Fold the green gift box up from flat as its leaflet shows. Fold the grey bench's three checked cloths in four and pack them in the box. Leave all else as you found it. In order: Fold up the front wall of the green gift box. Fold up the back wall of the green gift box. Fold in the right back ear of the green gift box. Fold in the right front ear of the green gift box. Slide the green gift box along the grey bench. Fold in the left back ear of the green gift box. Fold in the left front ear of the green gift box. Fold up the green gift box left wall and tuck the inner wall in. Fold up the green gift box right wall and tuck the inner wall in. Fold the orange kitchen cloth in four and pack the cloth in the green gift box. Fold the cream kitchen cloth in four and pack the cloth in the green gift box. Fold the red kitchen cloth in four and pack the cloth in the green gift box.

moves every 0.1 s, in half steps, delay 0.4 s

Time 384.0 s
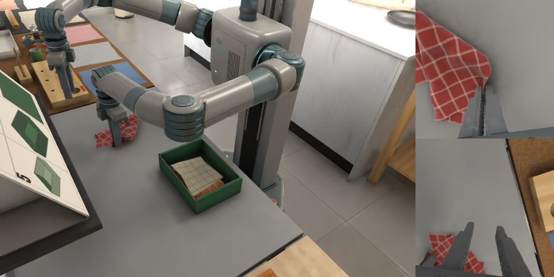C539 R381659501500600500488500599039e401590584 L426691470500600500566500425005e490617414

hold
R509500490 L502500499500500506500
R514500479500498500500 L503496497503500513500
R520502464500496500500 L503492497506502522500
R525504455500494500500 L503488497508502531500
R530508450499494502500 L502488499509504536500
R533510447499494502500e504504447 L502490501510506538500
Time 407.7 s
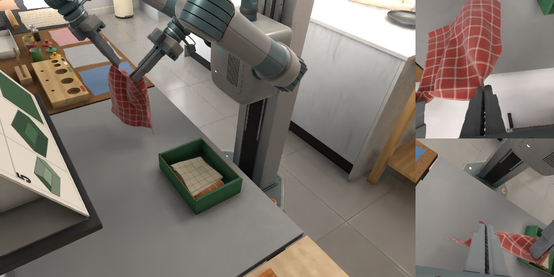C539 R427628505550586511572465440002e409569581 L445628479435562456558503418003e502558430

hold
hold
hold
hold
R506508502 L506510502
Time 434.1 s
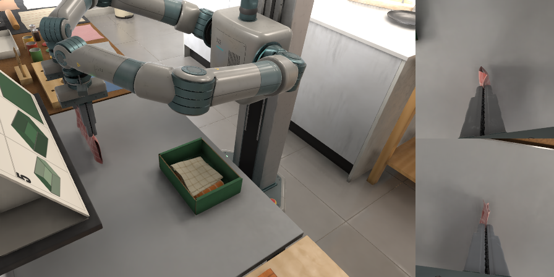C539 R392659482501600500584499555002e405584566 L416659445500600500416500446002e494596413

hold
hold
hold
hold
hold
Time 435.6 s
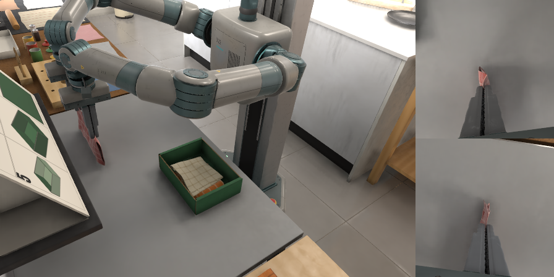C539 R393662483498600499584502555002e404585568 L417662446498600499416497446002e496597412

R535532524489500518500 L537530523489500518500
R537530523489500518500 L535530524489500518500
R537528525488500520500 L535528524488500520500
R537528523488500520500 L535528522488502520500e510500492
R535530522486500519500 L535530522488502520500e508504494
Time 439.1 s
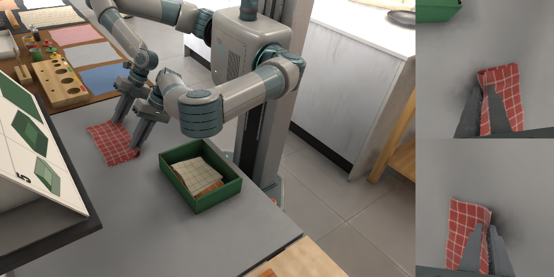C539 R418687499454584471570554546011e401592576 L442687462454584471429446455012e500607405

R530448519 L532448521
R529440524501500496510 L526446518502494499504
R524436534508500488500e517442550 L518450511507486498500
R511432551514500481515e520436584 L510456509514476495506
R495426571517500476500e525442621 L504458509519470493500
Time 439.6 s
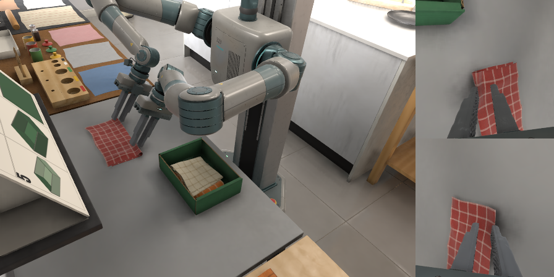C539 R420684500454584471571554546022e401589577 L444683464454584472429446455022e500605405

R483424591518500474513e528458647 L501458513521466491506
R478424602516500471500 L498458516523464492500
R481430607516498471515 L495460519523464492505
R486438606518500472500 L493464519523464492500e495486509
R490446605518500474517 L493472519523464492506e493490511
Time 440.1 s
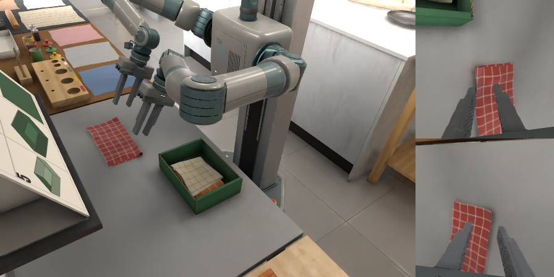C539 R424671509462589476575545549045e405577589 L448673466459587472434451444032e501598406

R491452608519500474500 L493480519523464492500
R494460606517500476512 L493486519521464493503
R496466605517500478500 L493492517518462495500
R497474593515500481508e524524565 L492496514514462494503
R500480577512500485500 L488500513514460495500
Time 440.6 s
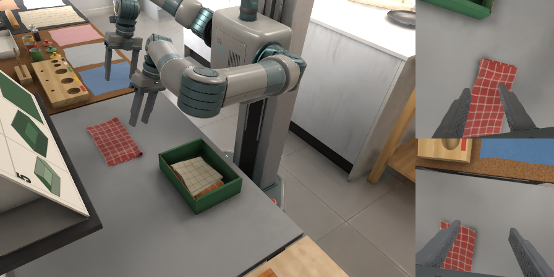C539 R419656531482597487582522553090e412576621 L446666470472593478449466421049e500594408

R500486554511500489500 L486500513512460495500
R500492529 L483500510511458497500
L479498507509458496505
L478500506512458495500
L475500508512460495503
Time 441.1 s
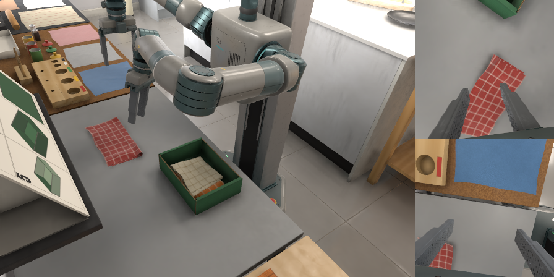C539 R418650552498600497584504555110e418582638 L444664474482597484472480406055e498595410

L473500507512460495500
L471500507509460496503
L469500506509458496500
L465500505511458497500e483506516
L464498503511458497500
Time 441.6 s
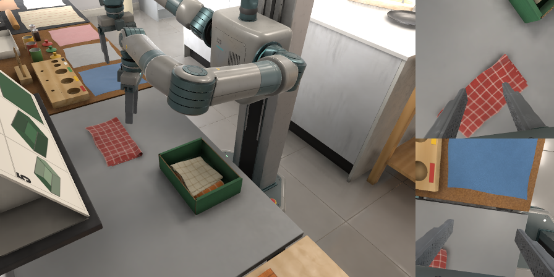C539 R418649556501600500584499555110e419583640 L439664476490599488502488401063e494597413

L464498503511460497505
L466500503509464496500
L470500502509468496500
L477500502507474498500
L483498502504482499500
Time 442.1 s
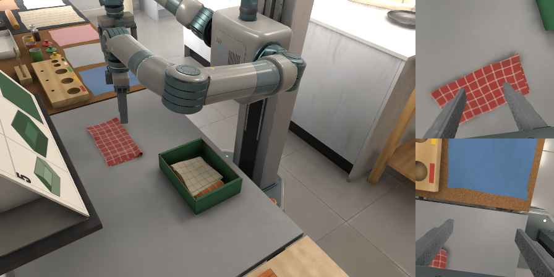C539 R418649556501600500584499555110e419583640 L432665477496600494532495405066e490598417

L491498502502490501500
hold
hold
hold
hold
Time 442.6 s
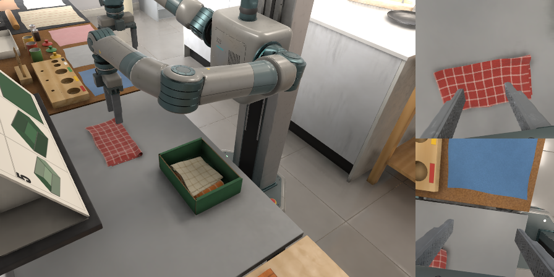C539 R418649555501600500584499555110e419583640 L425665478500600500552500415071e488600420

hold
hold
R504496499
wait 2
L508508502
L513518506
L520534510500502500500
L523546513
L527554516
L527556516500502500500
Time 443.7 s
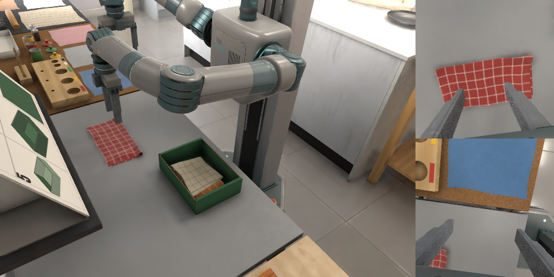C539 R418649555501600500584499555110e419583640 L425665478500600500554500416071e487600420

L527556516e499528496
L525558515
L523560515
L520558512
L515548506
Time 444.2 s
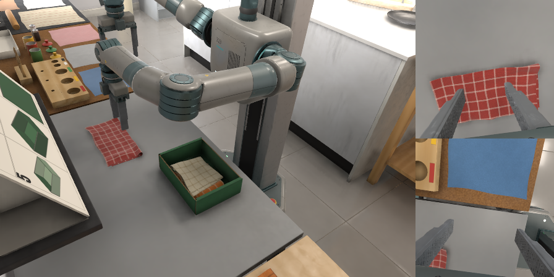C539 R418649555501600500584499555110e419583640 L429675480500600500553500415071e487606418

L510536503
L504520501
hold
L502502501
hold
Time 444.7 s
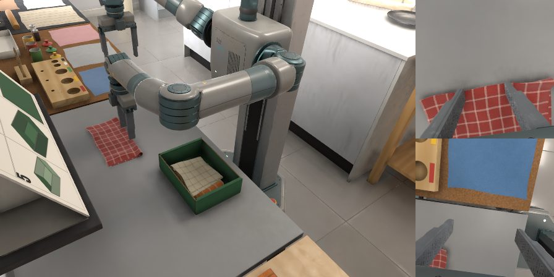C539 R418649555501600500584499555110e419583640 L433687483500600499553500415071e487612418

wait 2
L502500499
L502502499
L502504499
L502504501502500501490
L502504501500500500490
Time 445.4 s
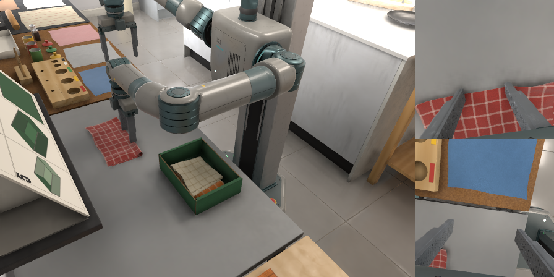C539 R418649555501600500584499555110e419583640 L434690483500600500553500415071e487614418

hold
hold
L502502499500500500493
hold
hold
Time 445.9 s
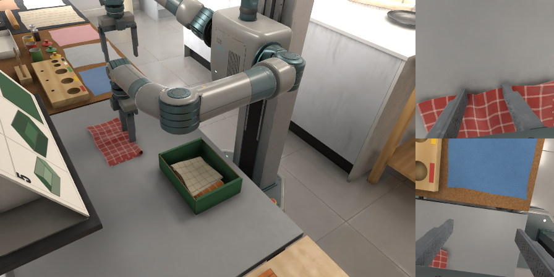C539 R418649555501600500584499555110e419583640 L434691483500600500553500415061e487615417

hold
L502504499500500500490
L502502499500500500490
L504502499500500500503
hold
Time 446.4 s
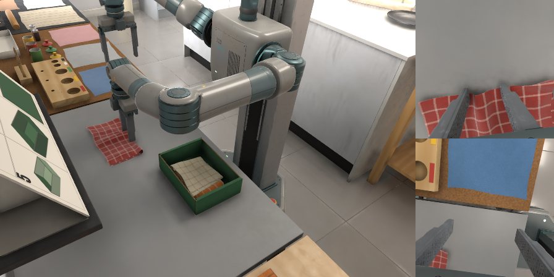C539 R418649555501600500584499555110e419583640 L434691483500600500553500415055e487615418

L504504499500500500490
L502504499500500500490
L502502499
hold
L502502501501500498492
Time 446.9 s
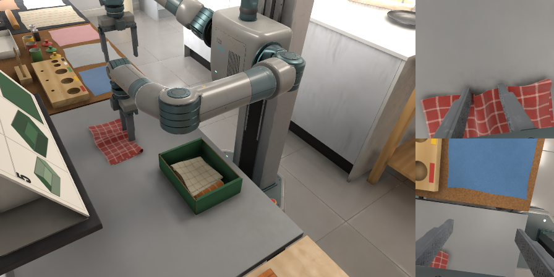C539 R418649555501600500584499555110e419583640 L434691483499600500553500415048e487615418

hold
L504504501
hold
L504502499502500501492
hold
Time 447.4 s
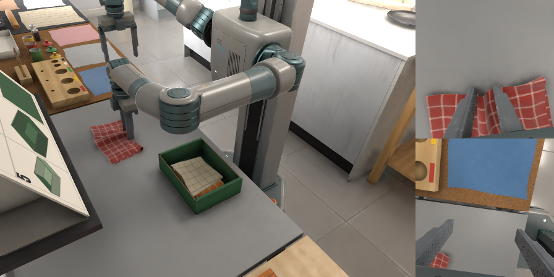C539 R418649555501600500584499555110e419583640 L434691483500600500553500415030e487615418

hold
hold
L502504501500500500492
hold
hold
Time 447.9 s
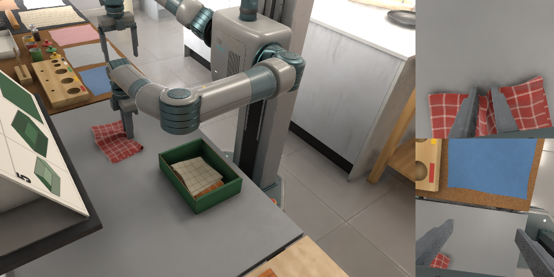C539 R418649555501600500584499555110e419583640 L434691483500600500553500415022e487615417

L502502499
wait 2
L504496501501502498500
L504490499501502498530
L502484501
L501482498500500500535
L497484497
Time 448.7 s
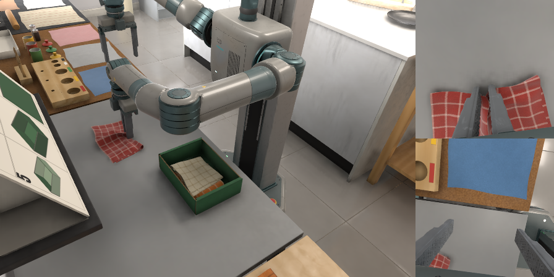C539 R418649555501600500584499555110e419583640 L434691483500600500553500415015e487615417

L490488491
L481492486
L472494482
L470496479
L468498479
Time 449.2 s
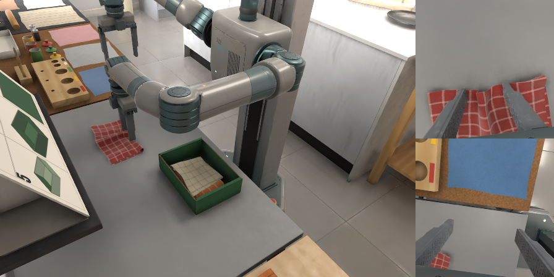C539 R418649555501600500584499555110e419583640 L433688483500600500552500415064e487614418

L470500479
L470502479
L474504481
L478506483
L483510487
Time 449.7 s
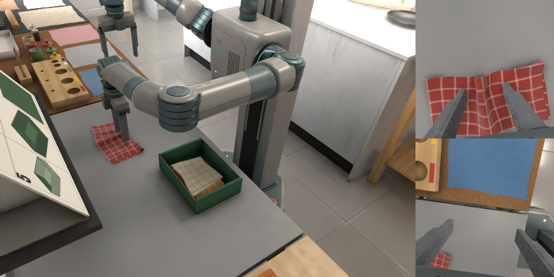C539 R418649555501600500584499555110e419583640 L428687480501600500552500415064e486614418

L488510492
L495508496
hold
hold
hold
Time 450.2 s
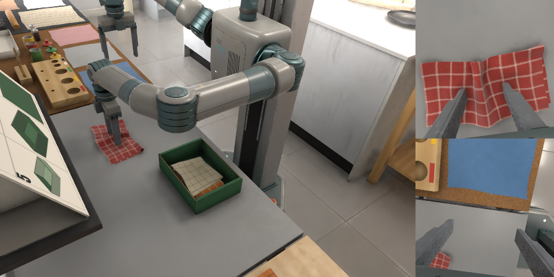C539 R418649555501600500584499555110e419583640 L422689476501600500552500415064e485615420

L502498499500500500484
hold
hold
hold
L502498501500500500490
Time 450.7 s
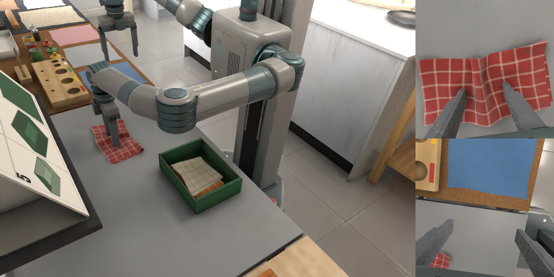C539 R418649555501600500584499555110e419583640 L421690475501600500552500415064e485616420

L502498501500500500490
L502498501500500500495
hold
hold
hold
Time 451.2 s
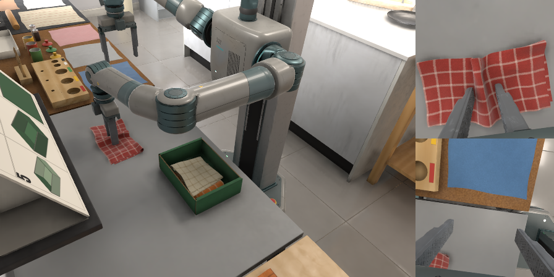C539 R418649555501600500584499555110e419583640 L421690475501600500552500415038e485616420

L502498499499500502490
hold
L502498499500500500497
L502498499500500500500
L502498501500500500490
hold
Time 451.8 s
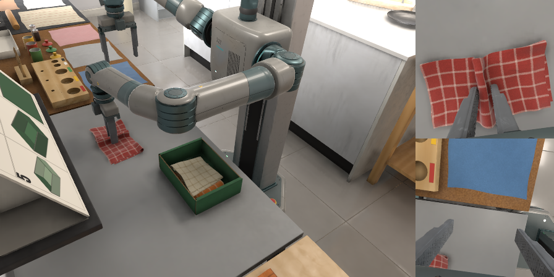C539 R418649555501600500584499555110e419583640 L421690475501600500552500415023e485616420

L504498501500500500494
L504498499500500500494
L502498499500500500494
L502498499500500500494
L502498501500500500495
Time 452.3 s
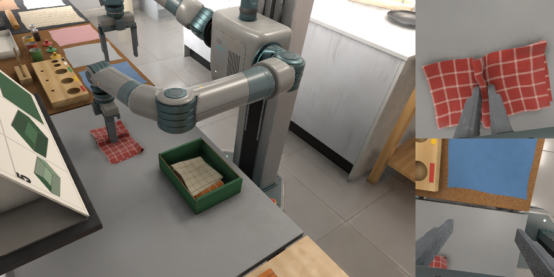C539 R418649555501600500584499555110e419583640 L421690475501600500552500415013e485616420

hold
hold
hold
L502498499
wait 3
L502498499500500500513
L505498495500500500525
L506498491
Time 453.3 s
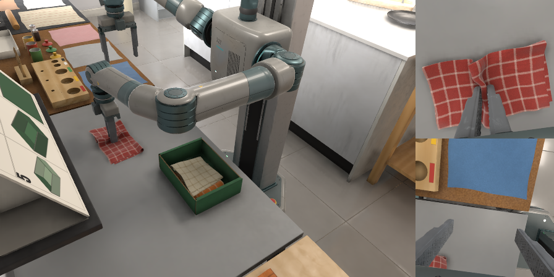C539 R418649555501600500584499555110e419583640 L421690475501600500552499415011e485616420

L509498490
L509498488e509496490
L509498490499500502492
L506498491
L506498493
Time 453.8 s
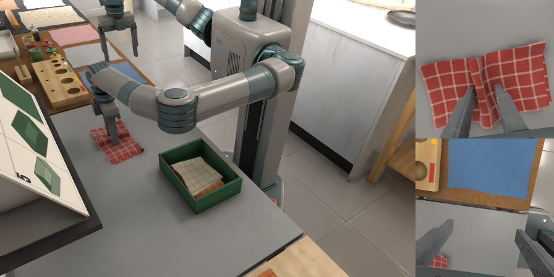C539 R418649555501600500584499555110e419583640 L421690475501600500552499415036e485616420

hold
hold
hold
L502498501500500500492
hold
